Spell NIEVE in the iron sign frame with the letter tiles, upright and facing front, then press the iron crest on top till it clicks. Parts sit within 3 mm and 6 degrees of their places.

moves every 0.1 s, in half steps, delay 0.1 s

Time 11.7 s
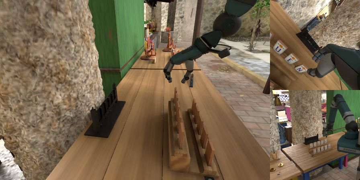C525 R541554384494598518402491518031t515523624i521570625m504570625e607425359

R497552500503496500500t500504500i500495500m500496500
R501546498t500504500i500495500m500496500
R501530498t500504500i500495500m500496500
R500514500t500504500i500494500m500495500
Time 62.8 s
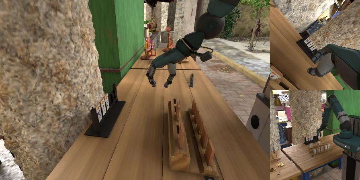C525 R528552373492598518402490515030t515524624i521569626m504569625e597422350

R604508476500502498500
R602516478
R592536480500502498500
R573552484
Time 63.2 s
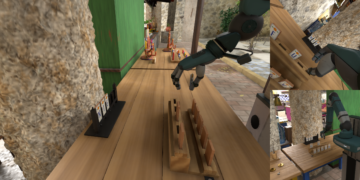C525 R549555368493598519402490516030t515524624i521569626m504569625e600420350

R548560490
R525556495
R512544500500500500500
R504530501
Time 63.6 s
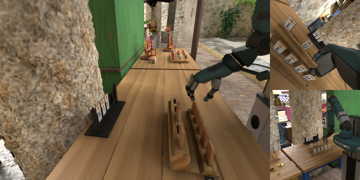C525 R558566366494598519402491517030t515524624i521569626m504569625e591429355

R502514500
R500504500
hold
hold
hold
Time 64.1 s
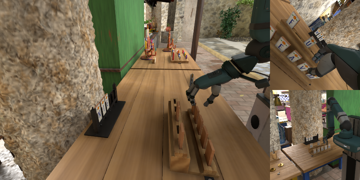C525 R559569366494598519402490517030t515524624i521569626m504569625e590431355

R498508500t500505500i500494500m500495500
R496518499
R494528499500498500500t500505500i500494500m500495500
R496534499t500505500i500494500m500494500
R498530500t500504500i500494500m500495500
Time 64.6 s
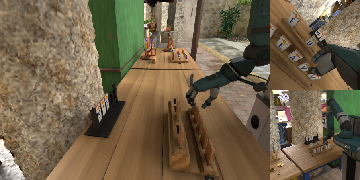C525 R558573366494598519402491517019t515529624i521563626m504564626e586436356

R500520500t500504500i500494500m500494500
R500510500t500505500i500494500m500494500
Ri500494500m500494500
Rt500505500i500494500m500494500
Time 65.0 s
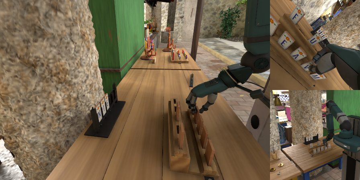C525 R558577366494598519402491516007t516534625i521556626m504557626e584439357

Rt500501499i500497499m500497499
Rt500507498i500495498
Rt501513496i500491496m500497498
Rt502519494i500492496m500497498
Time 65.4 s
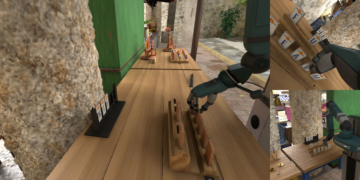C525 R558577366494598519402490516003t515534625i521551626m504553625e584439357

Ri499493496
R500498500i499493496
R500490498500498498500t501517494i499493496
R500478498i499493496
R500458498i499493496
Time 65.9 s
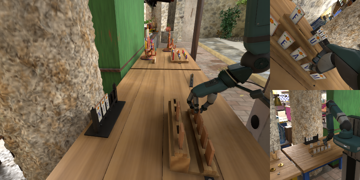C525 R558576366494598519402491516002t515535625i521551626m504553625e586437356

R500440500
R500420500
R498406500
R485398504
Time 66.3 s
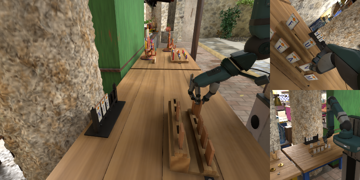C525 R557562366494598519402491516002t514535625i520551626m504554625e598422351

R468400510
R438424522500498500500t504517494i500493496
R411452530
R394478536
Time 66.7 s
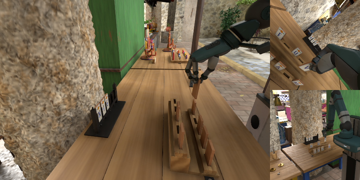C525 R548544369494598520402491515002t515536624i521552626m504554625e609412347

R390492535500498500500
R392500536
R392500536
R390500537i499489495
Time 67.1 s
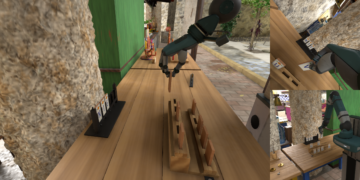C525 R526542376495598519401492514002t516537624i521553626m504554625e601419350

R390502537502498502500
R390502535
R390500535
R390500535
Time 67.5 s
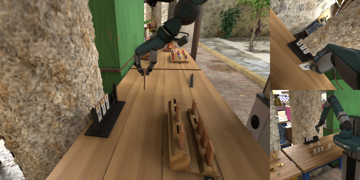C525 R503542384494598520401492513002t516537624i522553625m504554625e590430353

R390502537502498500500
R394502536
R398502534
R413502528
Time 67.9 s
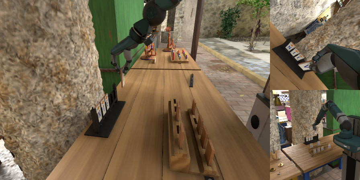C525 R480543392495598520401493512002t516537624i522553625m504554625e580446357

R428502522
R449500515
R468500510
R485500504
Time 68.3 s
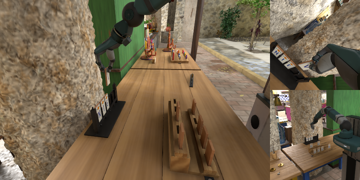C525 R467543396495598520401492512002t516537624i522553625m504554625e575459358

hold
hold
hold
R500500500
hold
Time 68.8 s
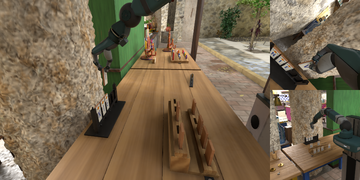C525 R466543397494598520401492512002t516537624i522553625m504554625e575460358

hold
B504500497
B517500487
B533499475
R499500496 B545499464
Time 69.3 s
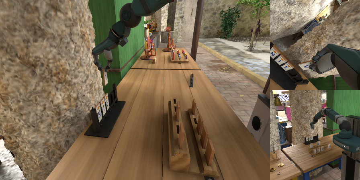C525 R466543397495598520402491515002t516537624i522553625m504554625e574460355

B547498463
B540499468
B525499480
R502498500
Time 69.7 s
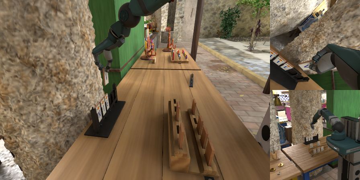C525 R466543397497598521403492524002t516537624i522553625m504554625e570460346

R502498502
hold
hold
hold
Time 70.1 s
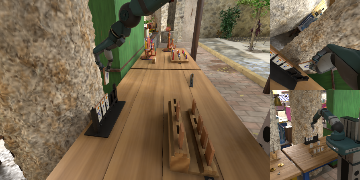C525 R466543398497598521403492524002t516537624i522553625m504554625e570460346

hold
hold
hold
R500500498
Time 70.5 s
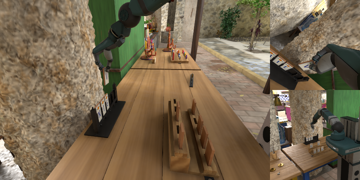C525 R466543398497598521403492524002t516537624i522553625m504554625e570460346

hold
hold
R502508502
R502518504502498498500
R502534504506494496500
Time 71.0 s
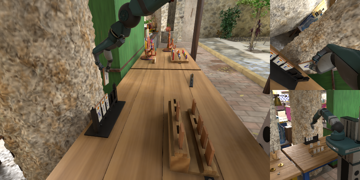C525 R467544398497598521403492524002t516537624i522553625m504554625e570461346

R504546504508490494500
R502548504506492496500
R502542504504496498500
R502530502
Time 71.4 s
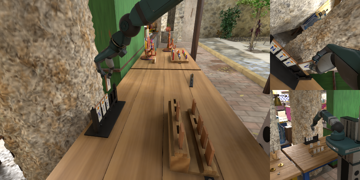C525 R467553399499597525402494518002t516537624i522553625m504554625e569468347

R500518500
R500510498500500500500
hold
R500498500
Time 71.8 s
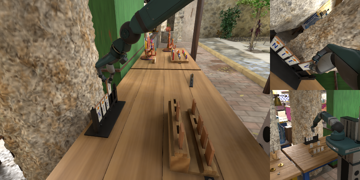C525 R467557399499597525402494518002t516537624i522553625m504554625e568470347

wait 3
R500500500
R500504500
R502506500
R502510498
R500510500
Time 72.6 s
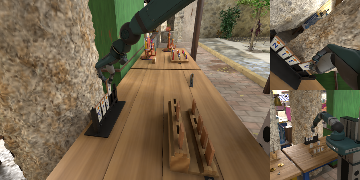C525 R467558399499597525402494518002t516537624i522553625m504554625e568470348

R500512500
R500512500
R500510500
R500510498
